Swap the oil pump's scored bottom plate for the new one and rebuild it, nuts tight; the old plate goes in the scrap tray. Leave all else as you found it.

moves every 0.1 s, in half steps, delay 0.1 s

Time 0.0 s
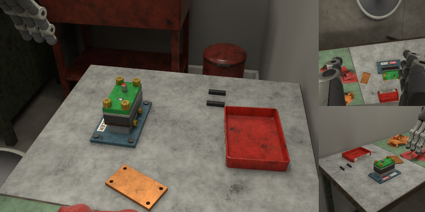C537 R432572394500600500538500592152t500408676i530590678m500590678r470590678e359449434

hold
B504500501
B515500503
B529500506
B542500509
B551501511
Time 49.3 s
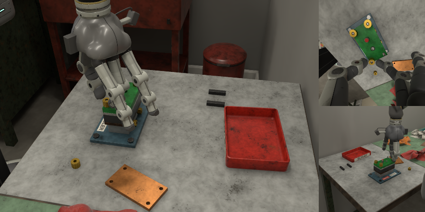C537 R474600399500600500563500422021t500477676i530610668m500521678r470609669e419453425

R500500500500614500500i500511492r500511492
R500500500500612500500i500507494r500508494
R500500500500612500500r500505496
R498500500500614500500i500502498r500504497
R498504500500614500500
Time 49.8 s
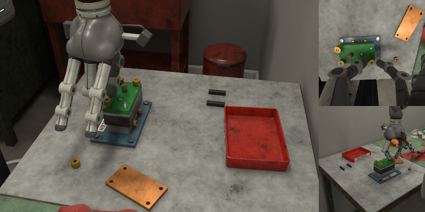C537 R474600399500600500458500409022t500476676i530623658m500522678r470623658e422454433

R500508500498612500500
R500506500498612500500
R500502500500612500500t500501500m500499500
R500500500500612500500t500505500m500496500
R500500500500612500500e515514540
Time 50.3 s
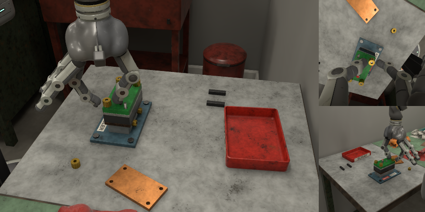C537 R473601399500600500400500497021t500477676i530625656m500522678r470624658e427457443

R500500502500578500500t500504500m500496500
Rt500501499i500499501m500498499
R500500498498470500500t500505498i500495504m500493497r500498502
R500500498498418500500t500509497i500493506m500487495r500494505
R500500498500390500500t500510496i500492506m500485494r500491508
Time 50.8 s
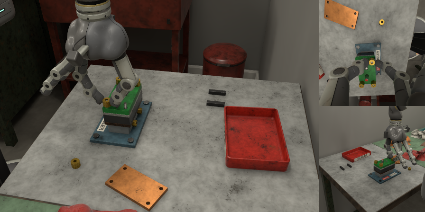C537 R473601399500600499403500524013t500481675i530622659m500517677r470623659e429459448

R500498498500384500500t500510496i500492506m500485494r500492507
R500498498500386500500i500492506r500492506
R500500498500388500500i500492505r500493505
R500498498500386500500i500492505r500494504
R502498500500386500500i500492505r500495503
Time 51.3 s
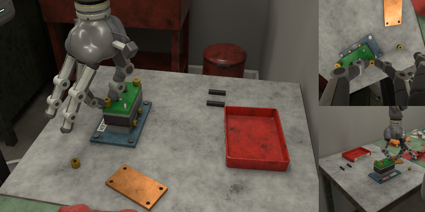C537 R473601399500600499436500424011t500482675i530610668m500516677r470611668e424455437

R502498500500388500500i500492505r500495503
R502498500500388500500i500492504r500495503
R502500500500386500500i500492504r500495503
R502498500500386502500i500493503
R502498500500386502500
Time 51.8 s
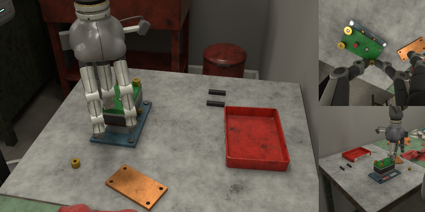C537 R473601399500600499540499408011t500482675i530598674m500516677r470603673e420454428

R502500502502386500500
R502498502502388500500
R502498502500388500500
R502500502500386500500
R500498502500388500500
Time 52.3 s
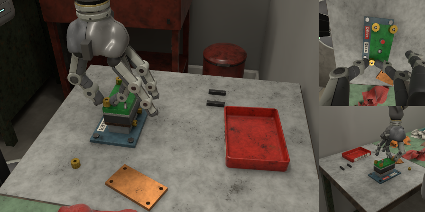C537 R473601399500600500600500495011t500481675i530595676m500516677r470602674e417453420

R500498502500422500500
R500500502500468500500
hold
hold
R500498502t500507498m500491497
R500496502500510500500t500502499m500498499
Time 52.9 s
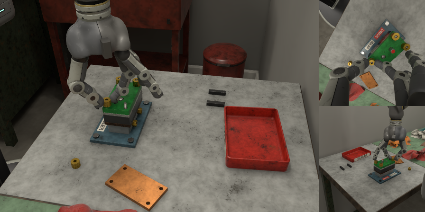C537 R474601399500600500591500541011t500481675i530595676m500516677r470602674e416453416

R500494502500550500500t500499500m500501500
R500494502500594500500t500498500m500502500
R500496502500610500500t500498500m500502500
R500498500502610500500
R500500498502610500500i500502499r500501499
